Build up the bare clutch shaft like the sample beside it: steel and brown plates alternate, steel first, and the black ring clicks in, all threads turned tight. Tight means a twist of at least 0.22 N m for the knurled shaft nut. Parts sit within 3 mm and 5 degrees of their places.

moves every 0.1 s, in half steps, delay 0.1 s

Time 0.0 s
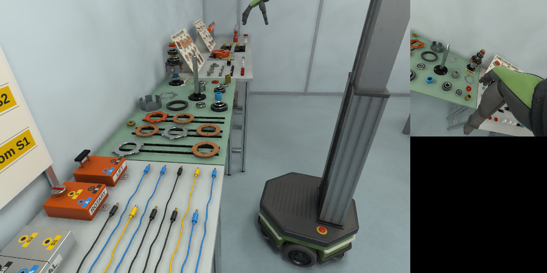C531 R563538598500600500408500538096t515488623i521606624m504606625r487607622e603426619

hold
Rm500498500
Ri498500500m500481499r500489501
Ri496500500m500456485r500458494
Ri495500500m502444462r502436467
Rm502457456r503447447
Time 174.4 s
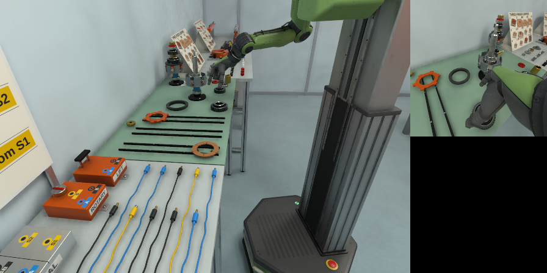C531 R505595522465588467451513586059t515497625i515597626m506544574r490540566e604544545

R498550412499460512500
R494550409501462516500
R490546409503466518500
R491536421503474516500
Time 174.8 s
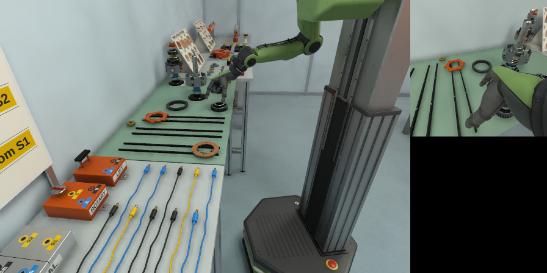C531 R505605504469585457428509569059t515497625i515597626m506544574r490540566e609554526

R494524439505482512500
R496512466503490508500
hold
hold
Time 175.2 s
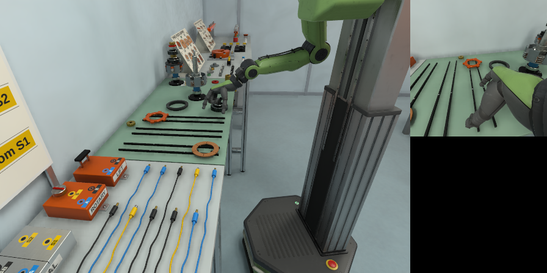C531 R503610492468583455419500558059t515497625i515597626m506544574r490540566e610559512

hold
hold
B500500501
B500500509
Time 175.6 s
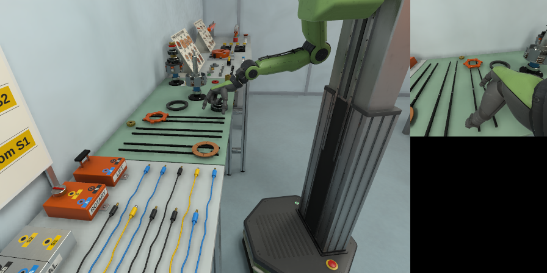C531 R503611491467583454418499557059t515497625i515597626m506544574r490540566e611559512

B500500523
R500500498 B500500541
B500500555
B500500566
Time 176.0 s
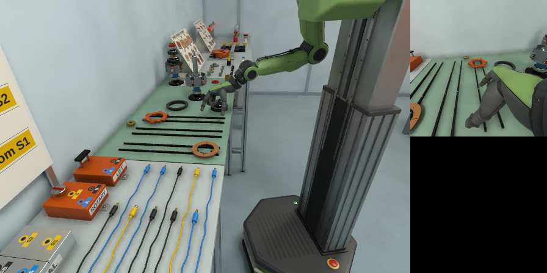C531 R501611485470583452415500553059t515497625i515597626m506544574r490540566e607559512

R498500498 B500500572
R498500498500500500500 B500500574
B500500571
B500500563
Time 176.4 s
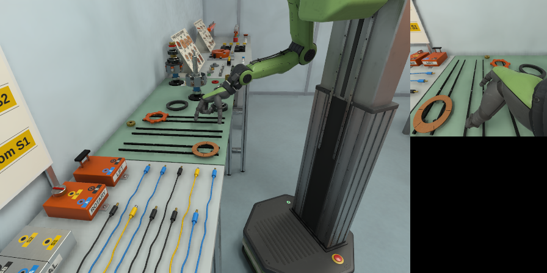C531 R496611464480583448406500535059t515497625i515597626m506544574r490540566e595559511

R502500500 B500500551
R502500502 B500500536
B500500520
hold
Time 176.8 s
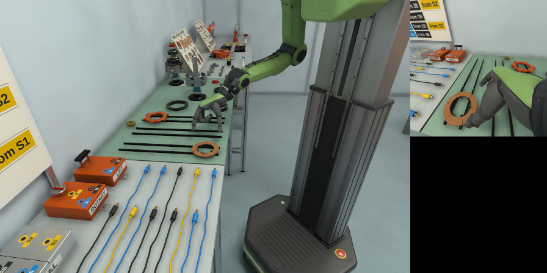C531 R495611448488583445402500520059t515497625i515597626m506544574r490540566e586559509

R500500502
hold
hold
hold
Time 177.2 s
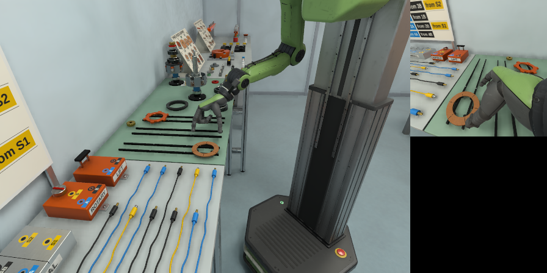C531 R495611447489583445402500519059t515497625i515597626m506544574r490540566e585559510

R497514478500498500500
R495530460
R491540449500496500500
R493544453
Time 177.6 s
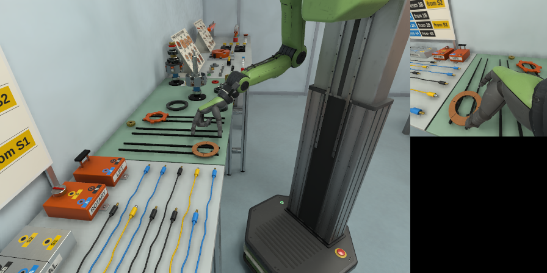C531 R494614443489583445402500518059t515497625i515597626m506544574r490540566e585560504

R496538468500498500500
R499528482500498498500
R500514494
hold
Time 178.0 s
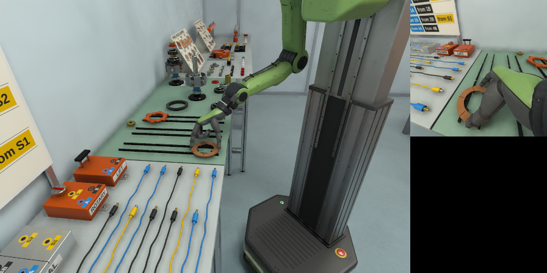C531 R493621436491583445401500516059t515497625i515597626m506544574r490540566e583563496

hold
R500504500t500508500i500492500
Rt500511500i500488500
R500504500500500500500t500511500
Rt499505501i500495501
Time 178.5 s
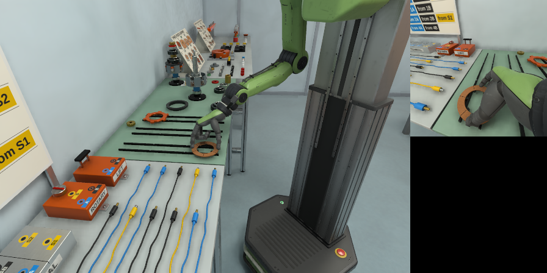C531 R493622436491583445401500516055t515499625i515594626m506544574r490540566e583563495

Rt500523500i501477500m500500497r500500497
Rt502539496i503461496
Rt502545493i503455493m500500497r500500497
Rm500500497r500500497
Rm500500497r500500497
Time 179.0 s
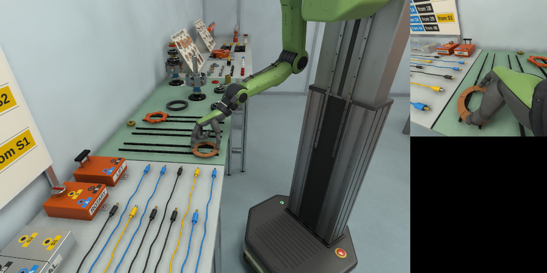C531 R493622436491583444401500516052t516501625i516592626m506544572r490540563e583563495

Rm500500497r500500497
Rm500500497r500500497
R500492502
R500474504m500500497r500501497
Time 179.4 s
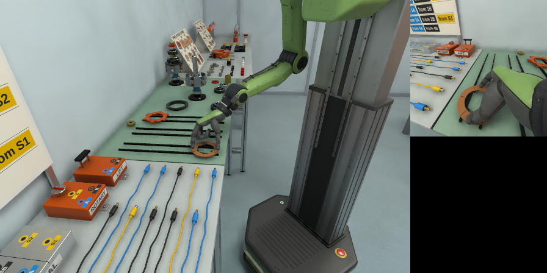C531 R493622435491583444401500516051t516502625i515592626m507544568r490540560e583563495

R499448510
R498426526502500502500m500500497
R495422550504500506500m500501498r500501499
R487432573503500512500
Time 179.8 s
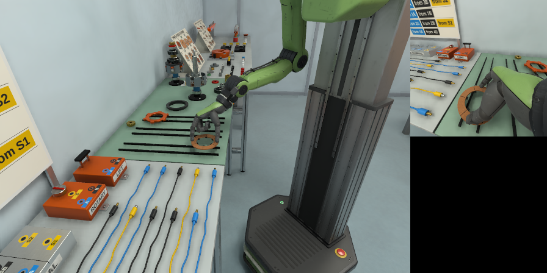C531 R493612438490583445401499516051t516502625i514592625m507544565r490541557e584562500

R482450593501496514500
R475464603501492514500m500501499r500501499
R469474608499484514500
R463482606495478510500
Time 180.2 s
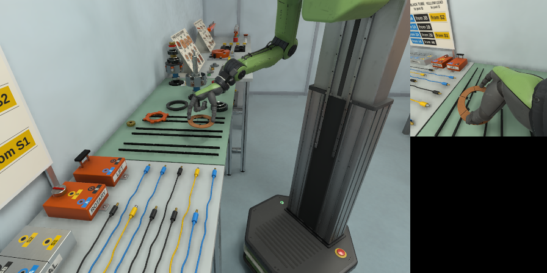C531 R490601456484583446401490514052t516502625i514592625m507545563r490542556e578552525

R459484606494472504500
R455482603494470498500
R451476601495468492500
R451470599495468486500
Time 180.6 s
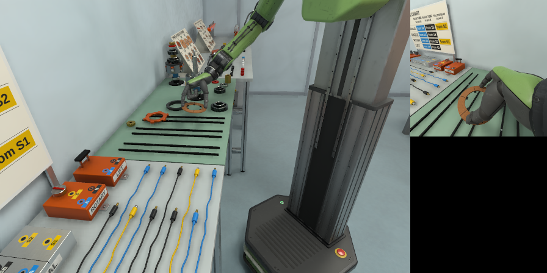C531 R483597475490581442401487498052t516502625i514592625m506545563r490543556e558526550

R452460595495470482500
R450452591497472480500
R450444587497476480500
R453438583499480482500
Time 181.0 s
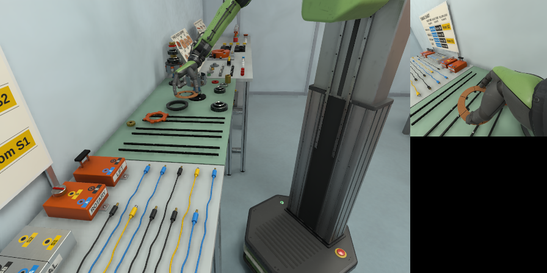C531 R473589498515578439403498475052t516502625i514592625m506545563r490543556e535502555

R455434579499484482500
R459428578499488484500
R465428578499490488500
R473428582499494490500
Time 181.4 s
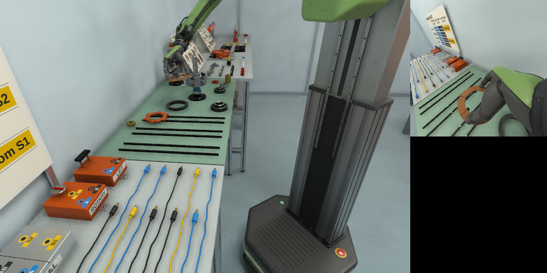C531 R464576515532574441408510463052t516502625i514592625m506545563r490543556e523490551

R480430587
R492434590496500498500
R506442595496504500500
R522452600494508504500
